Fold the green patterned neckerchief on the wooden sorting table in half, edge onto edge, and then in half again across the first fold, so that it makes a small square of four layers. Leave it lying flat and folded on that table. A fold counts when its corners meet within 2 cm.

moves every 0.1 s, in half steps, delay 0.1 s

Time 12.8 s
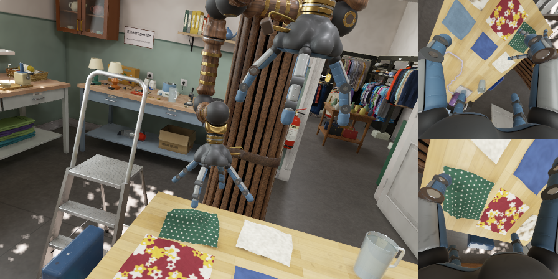C520 R522623450506598480451486414195t500390679i646500658m500609679r354500658e508570567 L549524389500600500406500533196t500610679i610500679m500390679r390500679e515463487

R493516521503508503500
R496512518501508501500
R496510516501508501500
R496510516501506501500e491500503
R496508513501506501500e490500501
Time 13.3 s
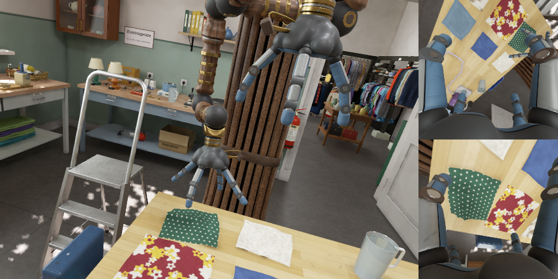C520 R520627455503598482445487418195t500390679i646500658m500609679r354500658e506570571 L549524389500600500406500533196t500610679i610500679m500390679r390500679e515463487

R496506510501504501500e494500500
R496504507501504501500
R499504507
R500502506500502500500
hold
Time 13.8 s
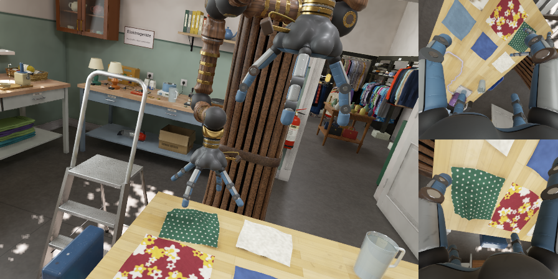C520 R518629457502598483442487419195t500390679i646500658m500609679r354500658e505570573 L549524389500600500406500533196t500610679i610500679m500390679r390500679e515463487

hold
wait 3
R506498503
hold
hold
Rt500501500
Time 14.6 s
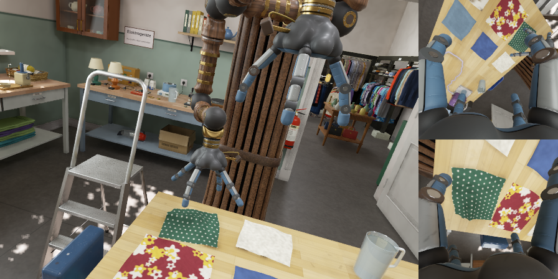C520 R519629457502598483442487420195t500390679i646500658m500609679r354500658e505570573 L549524389500600500406500533196t500610679i610500679m500390679r390500679e515463487

R501502501501500501500t500507500m500494500
R500508503t500512500m500489500
R501512501503500500500t500511500m500489500
R500516503504502501500t500509500m500489500
R499522501504502501500t500506500m500489500
R499528501507500501500t500505500m500489500
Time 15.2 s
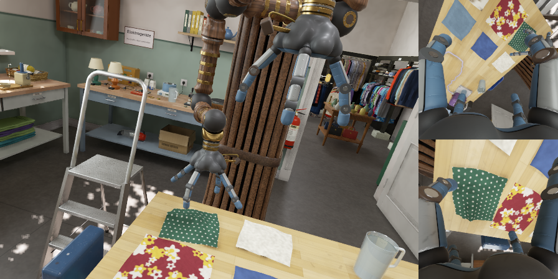C520 R518632458501599485441489420170t500405679i646500658m500595679r354500658e506570571 L549524389500600500406500533196t500610679i610500679m500390679r390500679e515463487

R497532503508500500500t500505500m500489500
R496536504508500500500t500506500m500489500
R496542504510502501500t500507500m500489500
R496544504510502501500t500508500m500489500
R497544503510500501500t500508500m500489500
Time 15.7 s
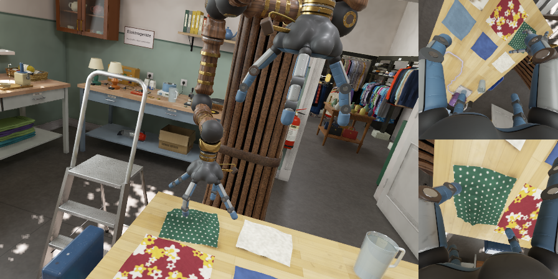C520 R516643458501600494441496420144t500414679i646500658m500578679r354500658e507570566 L549524389500600500406500533196t500610679i610500679m500390679r390500679e515463487

R497544503510500501500t500508500m500489500
R497542503507502501500t500508500m500488500
R497538503t500508500m500489500
R500532503500500500500t500508500m500495500
R500528503t500510500m500496500
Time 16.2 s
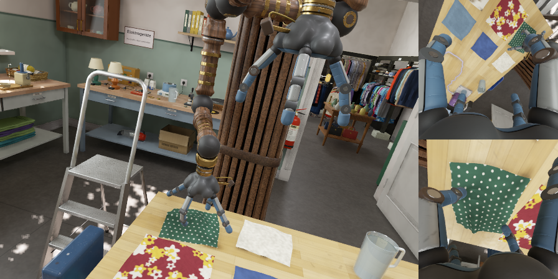C520 R515655459500600501440500420115t500427679i646500658m500562679r354500658e507571562 L549524388500600500406500533196t500610679i610500679m500390679r390500679e515463487

R501522501t500511500
R501516501t500502499m500494499
R501512501t500508498i497500503m500485496r503500503
R501510501t500504500i500500499m500501500r500500499
R501508501t500507499i499500501m500496499r501500501
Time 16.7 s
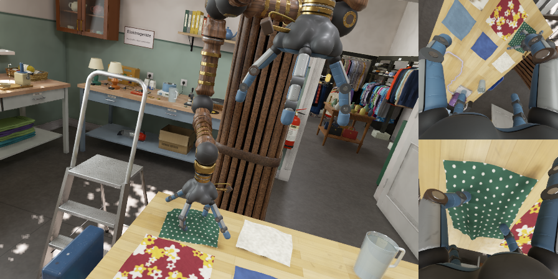C520 R515660459500600500440500420093t500439678i645500659m500552677r355500659e508571561 L549524389500600500406500533196t500610679i610500679m500390679r390500679e515463487

R503508500t500500501i502500498m500508502r498500498
R503510500
R503508503
R503508503i502500498r498500498
R501508501i504500496
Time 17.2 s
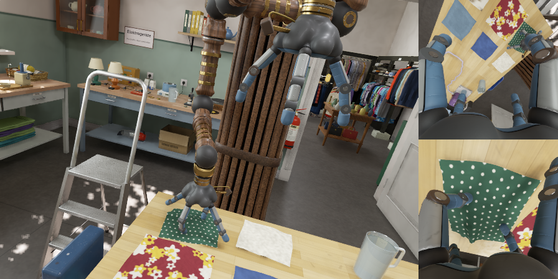C520 R515663459500600500440500420099t500440679i643500660m500559679r357500660e508571561 L549524389500600500406500533196t500610679i610500679m500390679r390500679e515463487

R501508501i504500496r496500496
R501506501
Ri504500496
R503502503m500501500r496500496
Rr497500497
Rm500501500
Rm500501500
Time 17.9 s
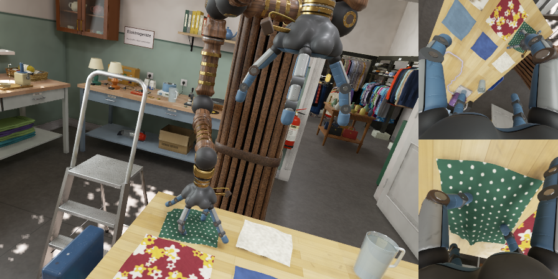C520 R515664459500600500440500420099t500440679i643500660m500559679r358500661e508571561 L549524389500600500406500533196t500610679i610500679m500390679r390500679e515463487

R501506501
R501510501r497500497
R503512503m501502501
hold
Rr497500497
hold
R504510501t500498501m501505502r497500497
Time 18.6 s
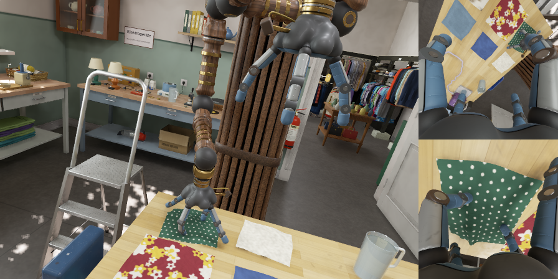C520 R515664459500600500440500420099t500440679i643500660m500559678r359500662e508570560 L549524389500600500406500533196t500610679i610500679m500390679r390500679e515463487

R511508500500502500500m501506502r497500497
R523508497500504500500t500497501r497500497
R541506493t500497500m503507502r497500497
R554506489500502500500r497500497
R559506489500504500500m505503501
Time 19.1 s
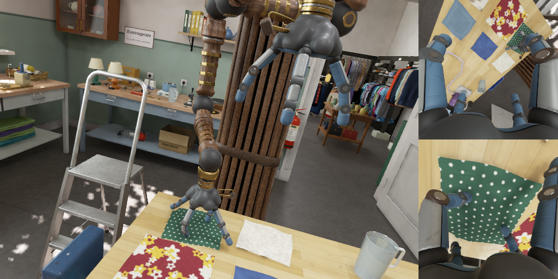C520 R521664457500600499438499422107t500438679i643500660m497565679r362500665e509570558 L549524389500600500406500533196t500610679i610500679m500390679r390500679e515463487

R559506489t500498500r495500496
R545506492501502499500t500502500i502500498m503496499r491500493
R533506496t500506499i499500500m501490498r494500495
R520506500501500499500t500509498i496500503m501484497r501500501
Rt500508499i493500505r507500506
